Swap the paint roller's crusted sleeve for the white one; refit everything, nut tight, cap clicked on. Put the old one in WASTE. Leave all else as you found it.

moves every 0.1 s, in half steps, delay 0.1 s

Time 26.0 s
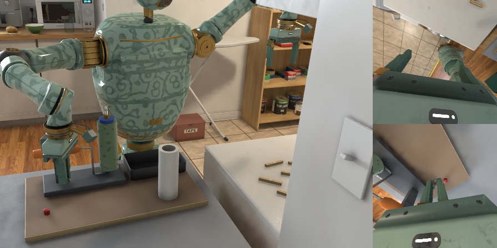C523 R425632453500600500493500400012e378570507 L588582590500600500415500447110e569524660

R495576489498506499500
R499552498
R501526502
hold
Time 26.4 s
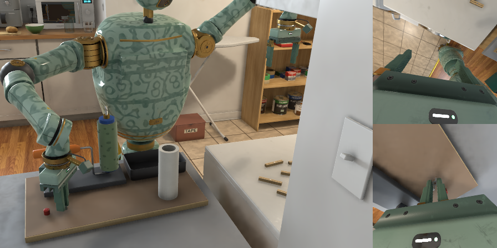C523 R423649450500600499488499401012e381578505 L588582590500600500415500447110e569524660

hold
hold
R501502502502500499522
hold
R500502500500500500500
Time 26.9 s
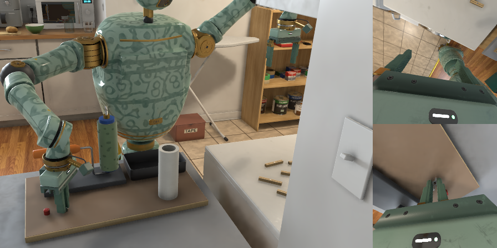C523 R423650450500600500488500401020e381578505 L588582590500600500415500447110e569524660

hold
R501488502
R501472502e498480501
R504450507
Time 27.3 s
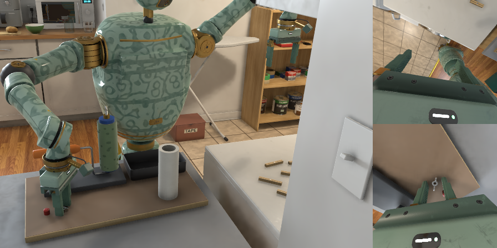C523 R423649450500600500488500401034e381578505 L588582590500600500415500447110e569524660

R509426518
R514412529
R516406537
R517404539
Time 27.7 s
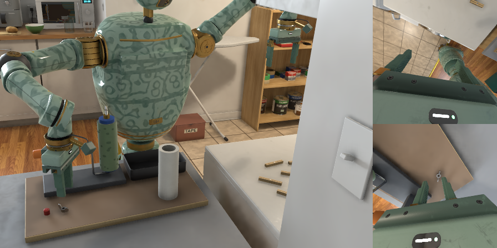C523 R426634453500600499488499401034e378571507 L588582590500600500415500447110e570524660

R519404538
R519404540501500502506
R519402540
R519402540
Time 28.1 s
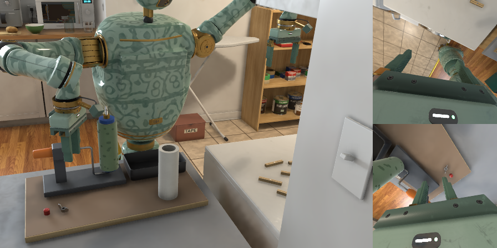C523 R430613462500600499488499401040e375562509 L588582590500600500415500447110e570524660

R522406542
R526414551
R532426564
R537450575
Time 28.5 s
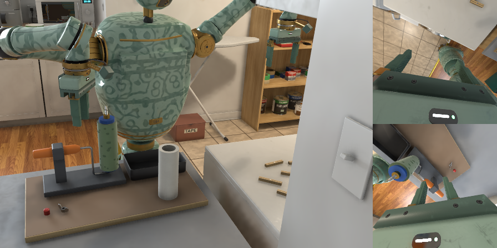C523 R435593472500600499488499401040e376553510 L588582590500600500415500447110e570524660

R541480582
R537502573
R525512553
R515512531
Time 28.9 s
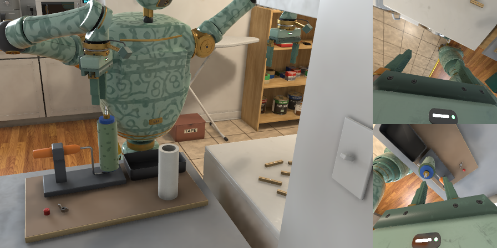C523 R443587488499600499488498401040e378550511 L588582590500600500415500447110e570524660

R506506513
hold
hold
hold
hold
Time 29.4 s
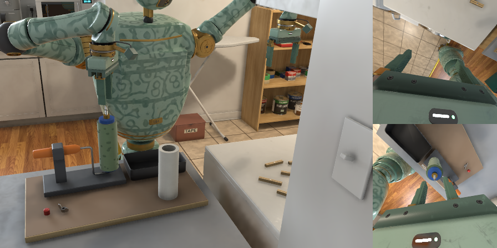C523 R445588492500600499488499401040e379551510 L588582590500600500415500447110e570524660

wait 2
R500510500
R501524502
R501538502
R500544500
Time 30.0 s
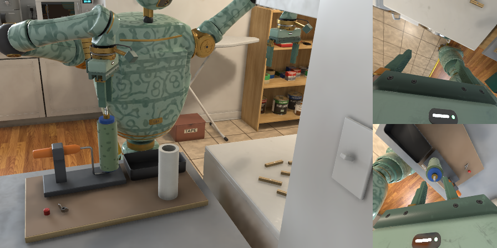C523 R446591492500600499488499401040e378553510 L588582590500600500415500447110e569524660

R500538500
R500528500
R501516502
hold
